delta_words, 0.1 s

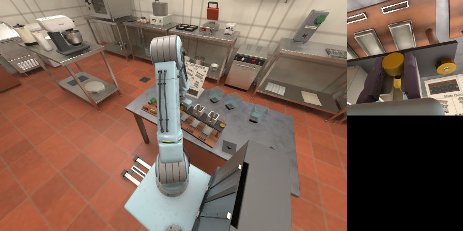R 52 605 601, 1 100 0, -77 1 64, 30. Base. Camera 778, 0 76 65, 100 0 0

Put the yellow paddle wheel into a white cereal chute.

R down 1 tipaway 0 open 14 B500500500
